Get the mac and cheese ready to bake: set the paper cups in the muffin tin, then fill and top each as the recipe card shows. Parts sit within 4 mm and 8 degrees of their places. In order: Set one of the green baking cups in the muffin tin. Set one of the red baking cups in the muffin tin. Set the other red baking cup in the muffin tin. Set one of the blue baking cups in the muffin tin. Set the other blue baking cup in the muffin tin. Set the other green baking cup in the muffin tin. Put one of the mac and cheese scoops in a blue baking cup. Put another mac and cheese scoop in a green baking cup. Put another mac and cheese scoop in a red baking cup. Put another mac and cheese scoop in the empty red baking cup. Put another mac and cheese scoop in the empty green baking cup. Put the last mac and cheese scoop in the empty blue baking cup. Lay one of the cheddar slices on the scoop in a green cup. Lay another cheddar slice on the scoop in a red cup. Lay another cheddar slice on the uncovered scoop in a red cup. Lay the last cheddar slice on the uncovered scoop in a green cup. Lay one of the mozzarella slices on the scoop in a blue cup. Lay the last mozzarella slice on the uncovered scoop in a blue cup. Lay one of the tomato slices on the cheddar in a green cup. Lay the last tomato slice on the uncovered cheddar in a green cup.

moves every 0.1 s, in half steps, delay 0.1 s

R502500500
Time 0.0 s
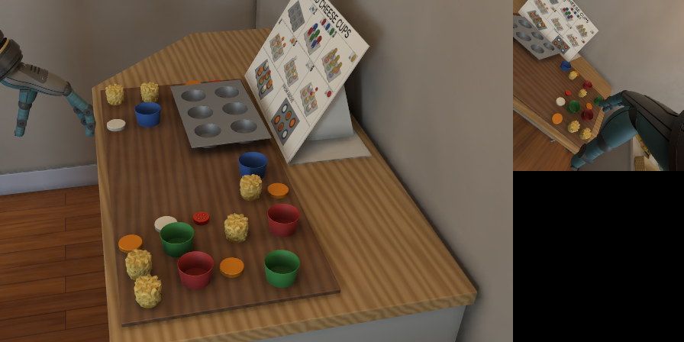C535 R427626454500600500599500515081t513490603i518589604m503590605e334579487

B504502502
B516506506
B530511511
B543516516
B550520519
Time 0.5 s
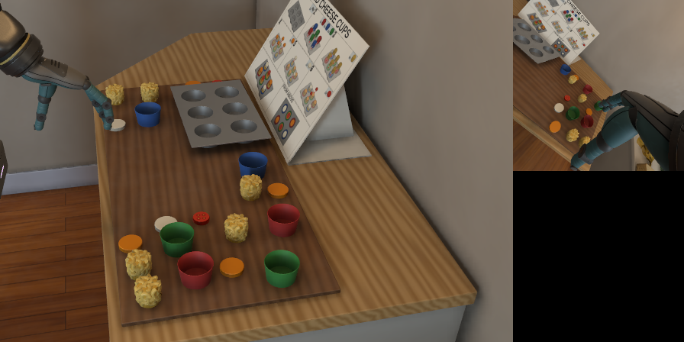C535 R435626461500600500598500518081t513490603i518589604m503590605e340579491

B552521520
B547519518
B538515515
B526510510
hold
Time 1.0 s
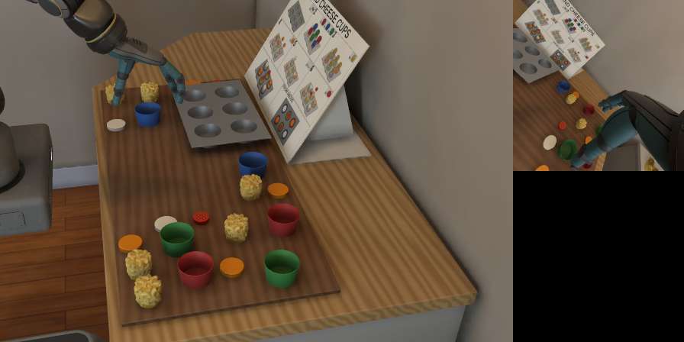C535 R457626480500600500597500523081t513490603i518589604m503590605e362579505

hold
R495498495
hold
hold
hold
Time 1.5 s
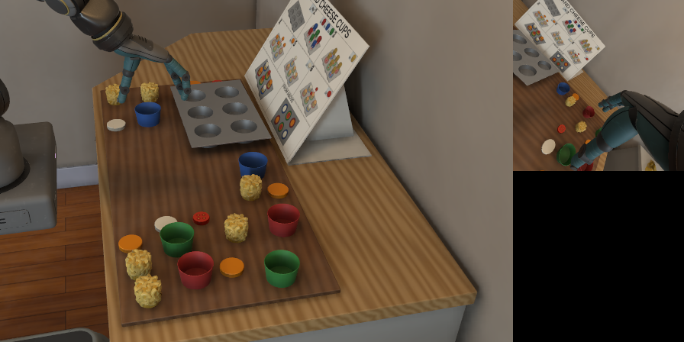C535 R459626482500600500597500524081t513490603i518589604m503590605e364579507

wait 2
R505502497498500501500
R514510493495500505500
R528520489489502511500
R542532482483502516500
R556544476478502519500
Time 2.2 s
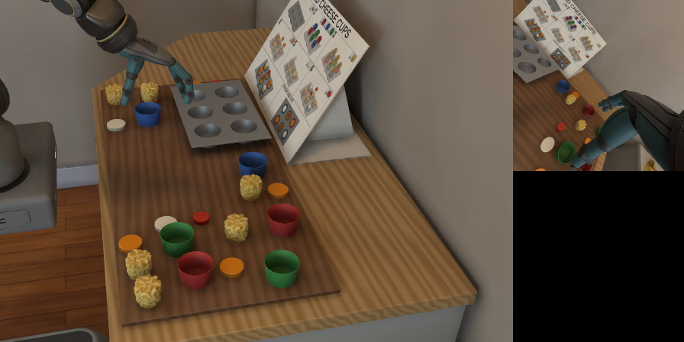C535 R461627481497600497597503524081t513490603i518589604m503590605e367579506

R570556471476502521500
R580566470476500521500
R591576468478500519500e606520458
R597584468482498514500e607532441
R602588465e600544421
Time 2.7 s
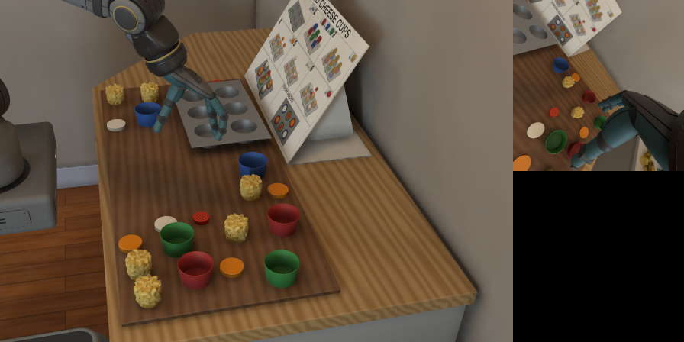C535 R476639475481596480595523521081t513490603i518589604m503590605e387580502

R605586464498502499500e591554412
R601578461506506491500e578564407
R595566455512510485500e560570404
R584554448516514477500e543574406
R574540439519518474500e527574412
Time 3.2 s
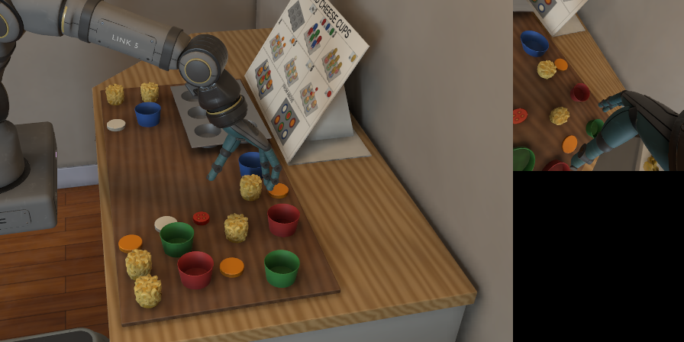C535 R498658467480596480595524518081t513490603i518589604m503590605e407593483

R561528433521520475500e515572421
R547518432519522476500e506566431
R533510436516520479500e498554446
R522506448513518483500e496540460
R512502464509512488500e496524474
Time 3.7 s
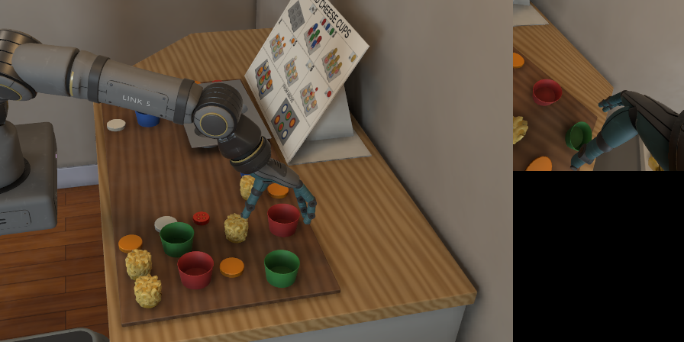C535 R511664453495600496600505506081t513490603i518589604m503590605e411608466

R505502481e497512487
Re499504496
hold
hold
R502512501t500505501i500495501m500495500
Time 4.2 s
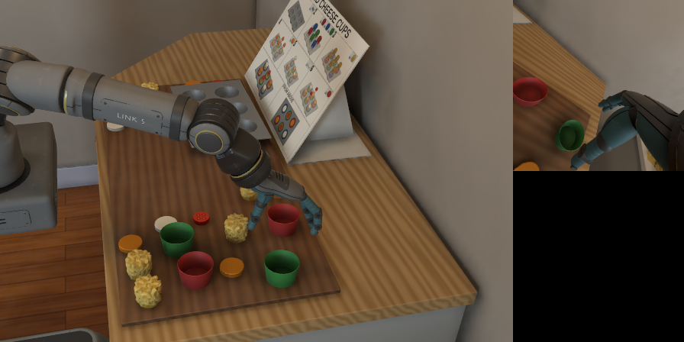C535 R513665448500600500600500501081t513490603i518589604m503590605e411611463

R502526501
R502542501i500495501m500495500
R502546499t500503500m500499500
R502544499t500506501i500497501m500499500
R502538499t500502500i500499500m500498500
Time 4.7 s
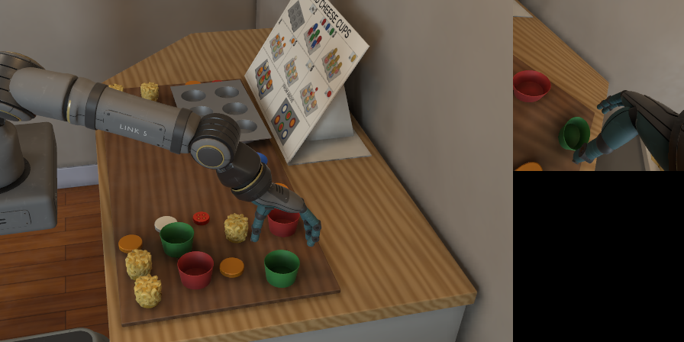C535 R513672448500600500600500501075t513496604i518583606m503584605e411613462

R502528501t500503501m500499500
R502518501t500504501i500498500m500498500
R502510501t500499500i500501500m500499500
Rt500503500i500499500m500498500
hold
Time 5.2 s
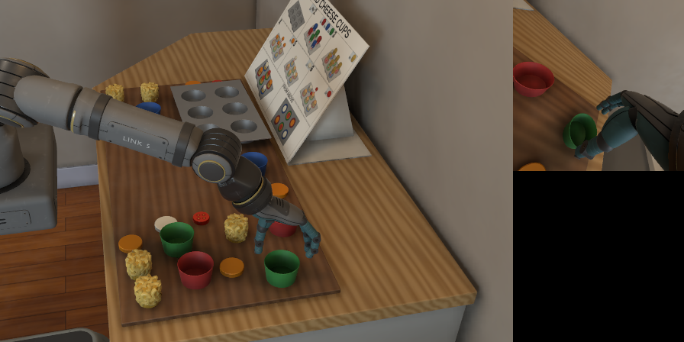C535 R514677448500600500600500501070t513499605i518582606m504582605e412615462

hold
Rt500496499i500500499
R500502500
R498514499i500501500
R498528499t500502500i500497500m500497500
R498534499t500509500i500491500m500492500
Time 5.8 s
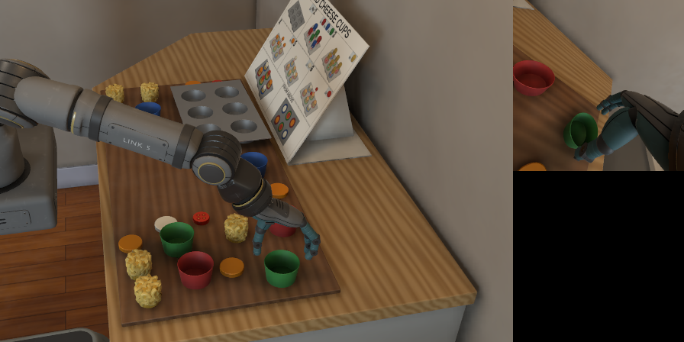C535 R513678448500600500600500501071t513498604i518581605m504581605e412615462

R500530500t500512500i500488500m500488500
R500520500t500511500i500489500m500488500
R500512500t500501500i500499500m500499500
Rt500503500i500498500
Ri500499500m500503500
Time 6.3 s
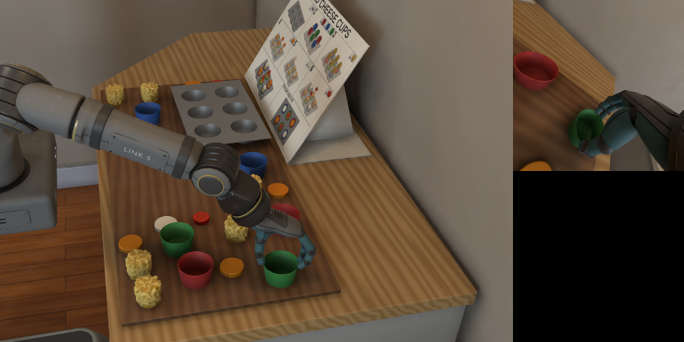C535 R513683448500600500600500501053t513506605i518571605m503572605e413617461

Rm500501500
hold
hold
R499484502
R499462510t500505500i500495500m500498500
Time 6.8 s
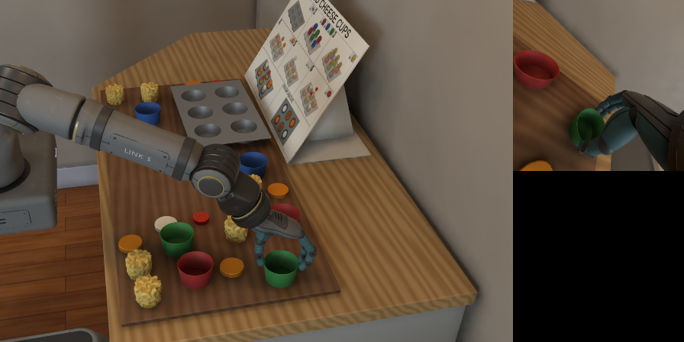C535 R513683448500600500600500501054t513506604i518573605m503573605e413617461

R494442538500496500500
R489438572500490500500e479450517
R484450601500484500500e478448521
R481468617499480502500e480454522
R479484625499476502500
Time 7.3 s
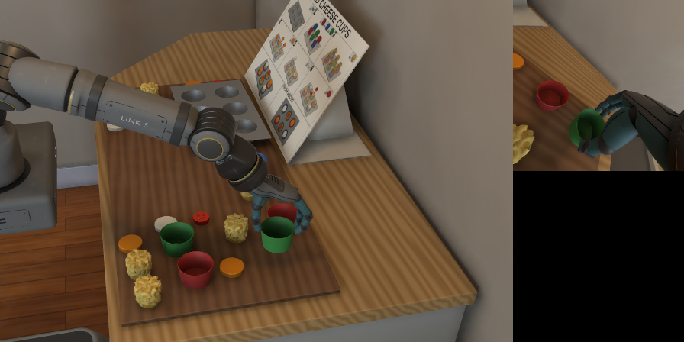C535 R511672461500600500600500507053t512506604i518571605m503572605e410609464

R481492627500472500500
R479498625500470500500
R479500625500468500500
R479500625502466501500
R481500627502466501500t501505500m500498500
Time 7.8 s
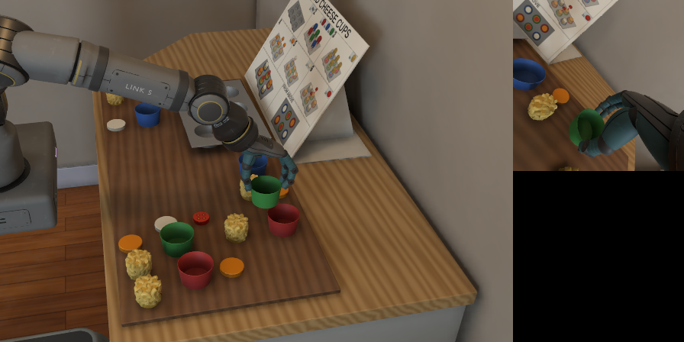C535 R507671488500600499596500529053t512507604i518571605m503572605e408602469

R481500627502466501500e514500516
R479500627499464502500e518504517
R479500625499464502500e522506518
R479500625500464500500e527506522
R479500625502466501500e530508527
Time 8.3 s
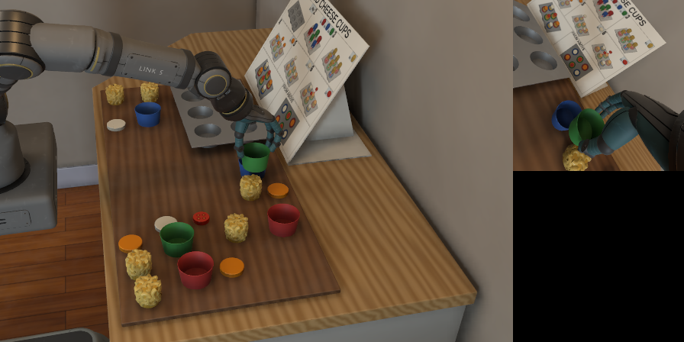C535 R502671517500600499585501553052t513507604i518571605m503571605e411601473

R479500627502466501500e534510530
R479500627502468501500e536512536
R481500625500470500500e539512541
R481500625500472500500e540514546
R479500625500474500500
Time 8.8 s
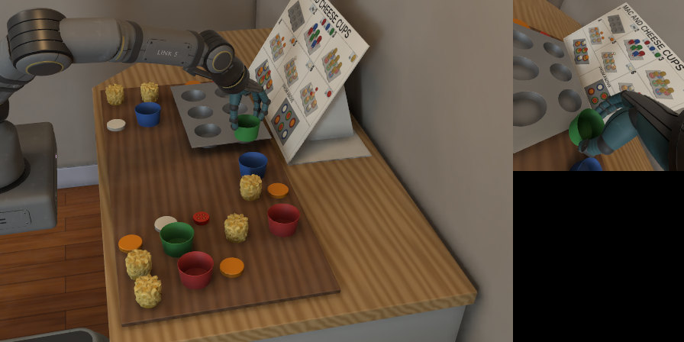C535 R498671545500600499569501572052t513507604i518571605m503571605e418603480

R481500617500476500500
R482502609502480501500
R485504597502486501500
R486506585
R488510567501496498500
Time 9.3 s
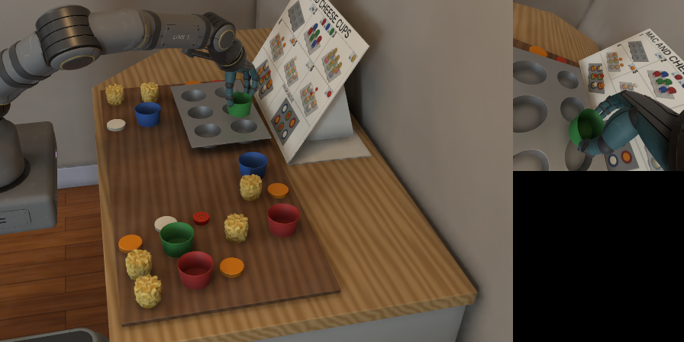C535 R494672570499600500557501582052t513507604i518571605m503571605e426606492

R491512551
R493514533
R497514520
R500510508
hold
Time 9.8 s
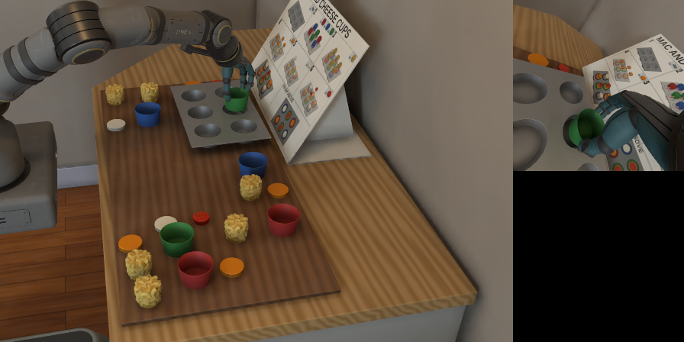C535 R492675579500600500556500583052t513507604i518571605m503571605e428608500

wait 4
R501498498
hold
hold
R499512498
R497524497
R496532499
R496528499t501504500
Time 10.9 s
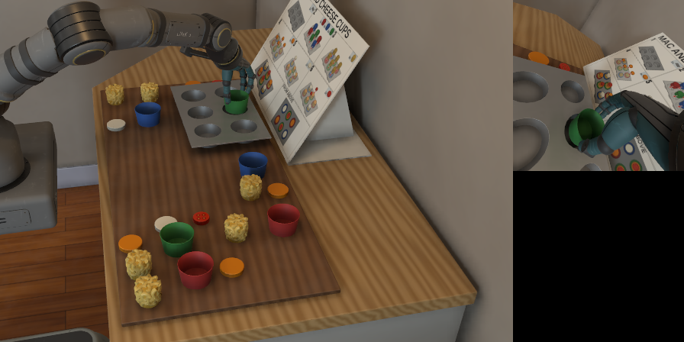C535 R492677579500600500556500583052t513507604i518571605m503571605e429608500

R498520499t500501500i500499500m500499500
R500512500t500499500i500501500m500501500
R501506498t500499500i500502500m500502500
Rt500498500i500502500m500503500
Rt500497500i500503500m500503500
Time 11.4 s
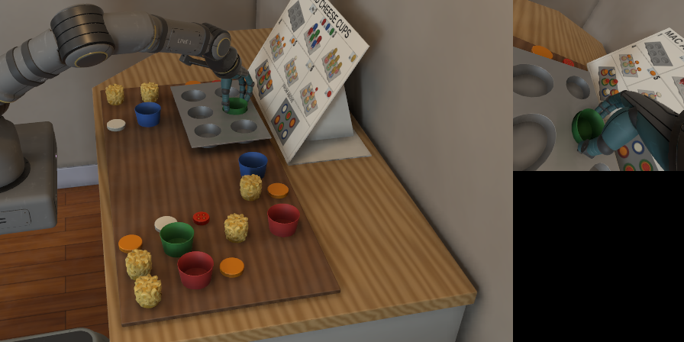C535 R491682579500600500556500583054t513506604i518572605m503572605e429609501

Rt500494500i500506500m500506500
Rt500496500i500505500
Rt500497500
hold
hold
hold
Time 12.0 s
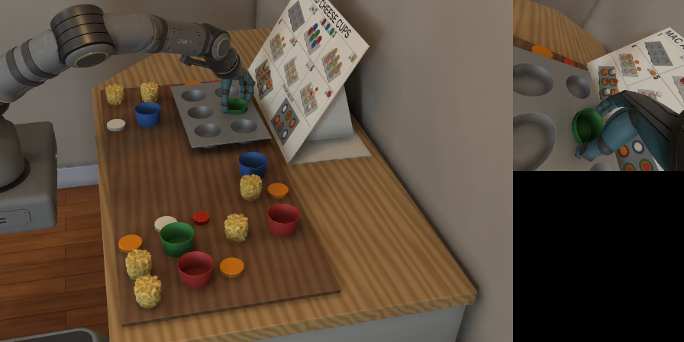C535 R491682579500600500556500583066t513500604i518578605m503579605e429609501

R502482494
R504466485500502500500
R511462449500506500500e485488463
R521470414500510500500t500498500i500503500m500503500
R528482385500514500500
R530488378500518500500m500502500
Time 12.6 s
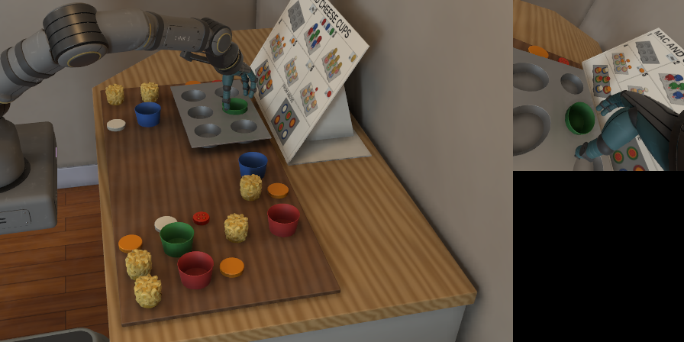C535 R493676572500600500558500581067t513499604i518579605m503579605e427607495

R531496376499522502500t500499500
R531498376499524502500
R531500376500526500500
R529498375500526500500
R529500375500526500500e475502454
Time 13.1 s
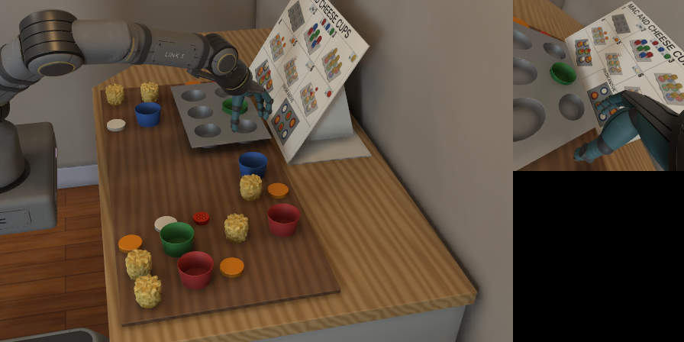C535 R499675547500600500569500572071t513497604i518581605m503581605e421605483

R528498377500526500500e478506457
R530500378500526500500e482510460
R530500378500526500500
R531500376498524499500
R530500378498524499500
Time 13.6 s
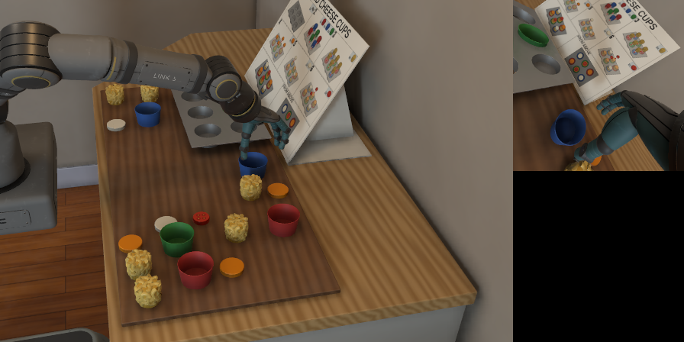C535 R506675517500600500583500555071t513497604i518581605m503581605e416606473

R529500383500520500500
R526500393500518500500
R523500405500512500500
R520502418498508499500
R516504432
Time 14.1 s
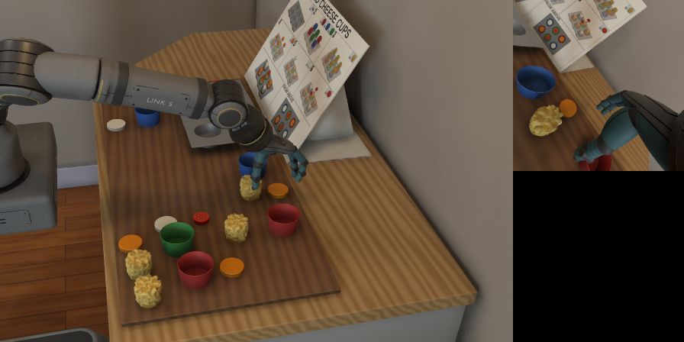C535 R512675492500600500591500542071t513497604i518581605m503581605e414610467

R512506445
R510508463500502500500
R506508477
R505506489
hold
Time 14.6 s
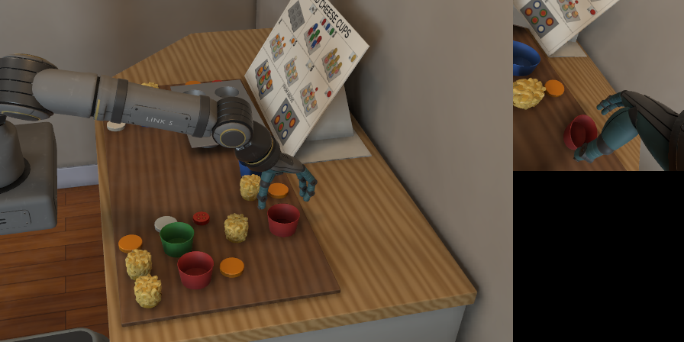C535 R515676481500600500592500540071t513497604i518581605m503581605e415615465

hold
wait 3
R499500502
hold
hold
hold
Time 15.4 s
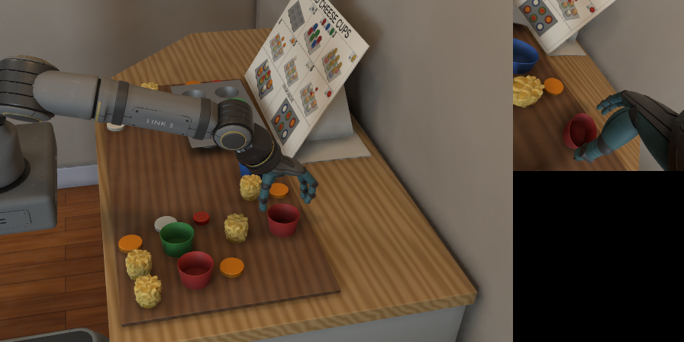C535 R515677480500600500592500540071t513497604i518581605m503581605e416615465

R500514500
R500530500t500503500i500497500m500498500
R498538499t500509500i500491500m500492500e504520491
R498532501t500512500i500488500m500488500
R500520500t500512500i500488500m500488500
Rt500502500i500499500m500499500
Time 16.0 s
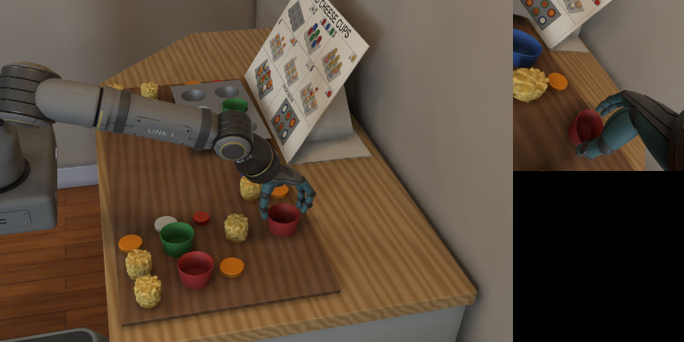C535 R515682480500600500592500540056t513505605i518573605m503574606e416618464

R500508500t500504500i500499500
hold
Rt500506500i499497500m500499500
Ri499496500
Rm500498500
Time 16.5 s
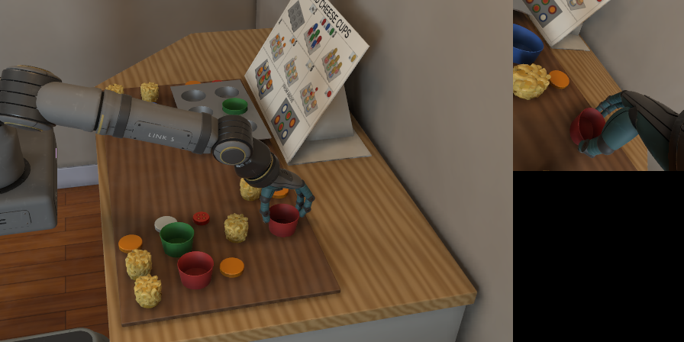C535 R515684480500600500592500540053t513507604i518572605m503573606e416618463

Ri500495500
hold
R499496502
R499478504
R497456512500498500500
R491440541500494500500
R484438576500488500500
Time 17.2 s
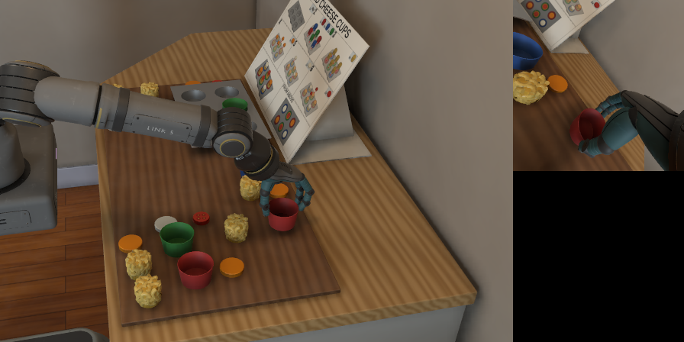C535 R515679481500600500591500540052t512507604i518571605m503572606e416617464

R476454607499482502500
R472470623499478502500
R470486629500476500500
R470494631500474500500e508484525
R470498631502474501500t501505500m500498499
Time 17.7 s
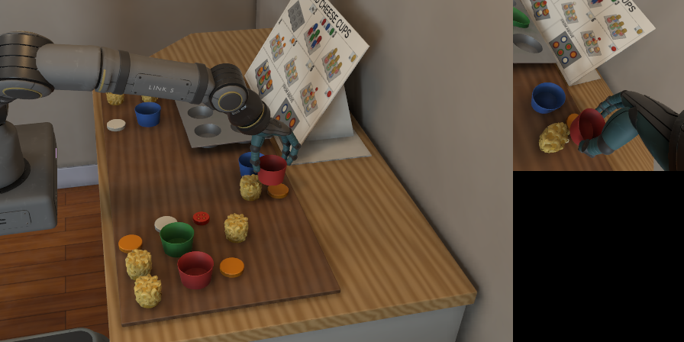C535 R509671506500600499585500553052t512507604i518571605m503572606e414608470

R470500631502474501500
R470500631502474501500
R470500631500474500500
R471500625500476500500
R471500617500480500500
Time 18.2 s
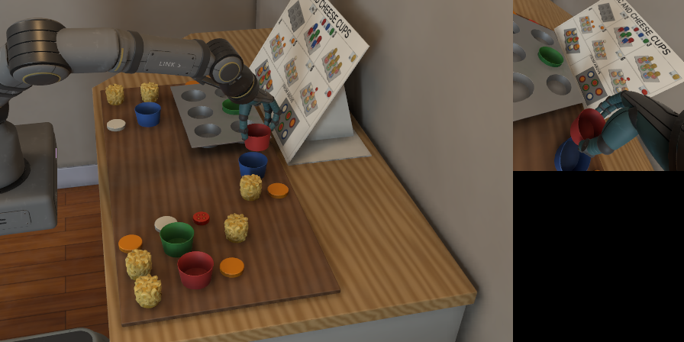C535 R503671535500600500572500569051t513507604i518571605m503571605e418606477

R474504605500484500500
R478508591500488500500e521504537
R483512572
R487516557
R492516537
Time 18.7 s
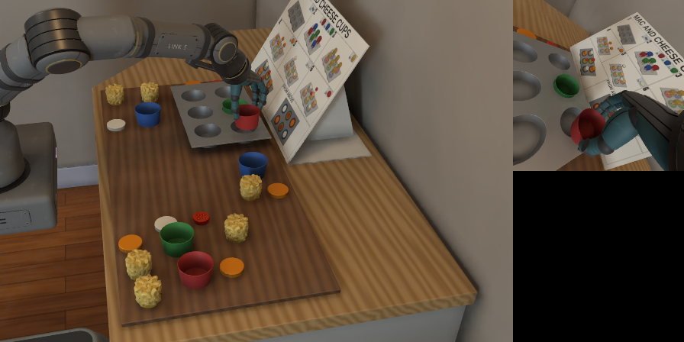C535 R498673554500600499565501576051t513507604i518571605m503571605e423605487

R494516521
R498512508
hold
hold
hold
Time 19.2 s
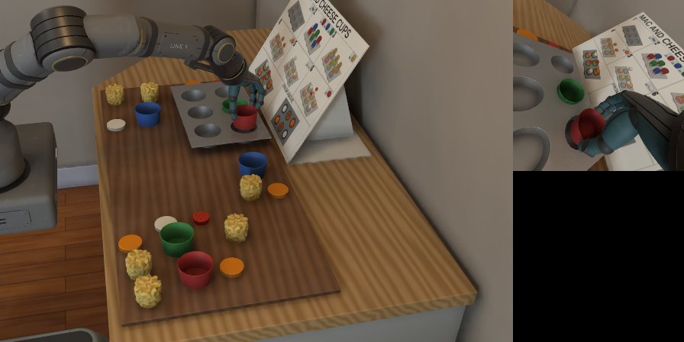C535 R497676560500600499565500576051t513507604i518571605m503571605e424606490

R499512498
R499526498
R498534499
R500530500t500504500i500497500m500500501
R500522500t500501500i500499500m500500501
Rt500499500i500501500m500501500
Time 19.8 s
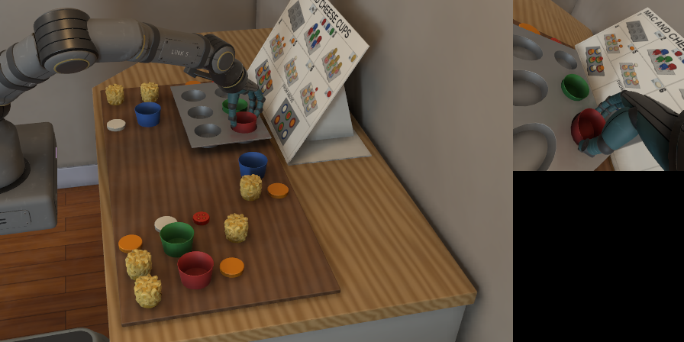C535 R496681559500600499565500576051t513507604i518571605m503571605e425607490

R501506498t500498500i500502500m500501499
Rt500498500i500502500m500502499
Rt500497500i500503500m500503500
Rt500495500i500506500m500506500
Rt500495500
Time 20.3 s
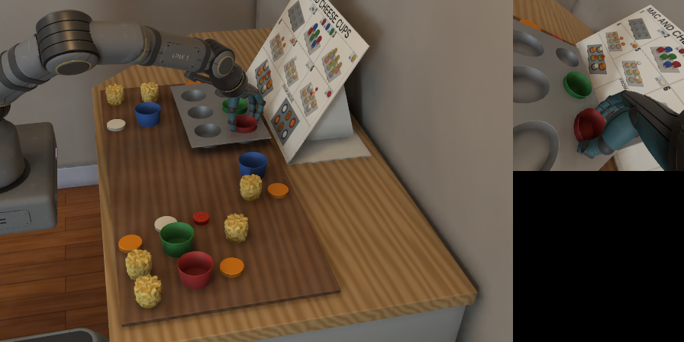C535 R496683559500600499565500576055t513505604i518573605m503573605e426608490

hold
hold
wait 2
R499482496
R498464485
R493458448502504501500
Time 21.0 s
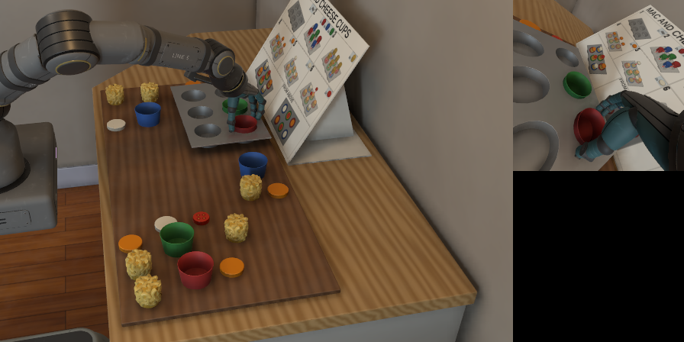C535 R496682559500600499565500576066t513500605i518578605m503578605e426607490

R486466413502510501500t500498500i500503500m500503500
R481478385500516500500
R479486375500520500500t500498500i500502500
R480494373499522502500
R480498373499524502500e438482446
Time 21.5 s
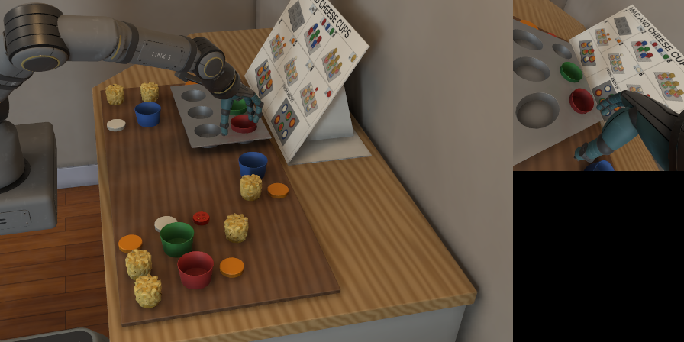C535 R493675541501600500571499570071t513498604i518581605m503581605e416601480

R479500375499526502500e438484453
R477500374499528502500e437486458
R477500374499530502500
R480500373499530502500
R480500373500530500500
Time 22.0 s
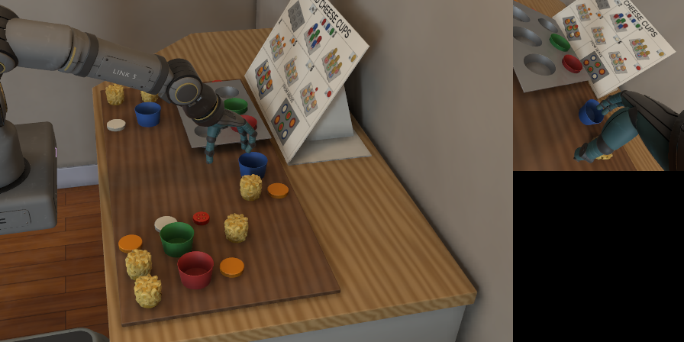C535 R489675513500600500584500554071t513497604i518581605m503581605e401597469

R480500373500530500500
R479500375500528500500
R479500375498528501500
R479500375498526501500
R479500375498524501500
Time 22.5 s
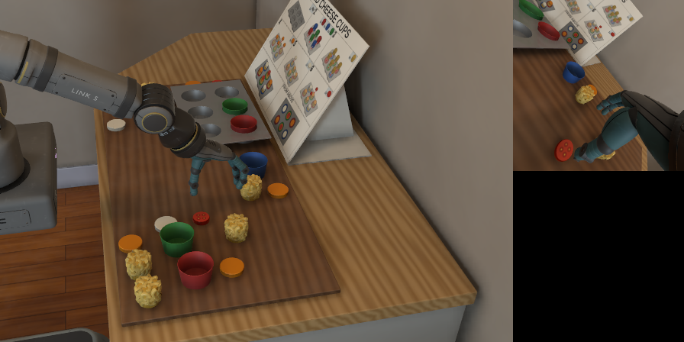C535 R484675488500600501593499537071t513497604i518581605m503581605e389597464

R482500379500522500500
R482500388500518500500e468524471
R485502401500514500500e475526471
R486502413
R489504431
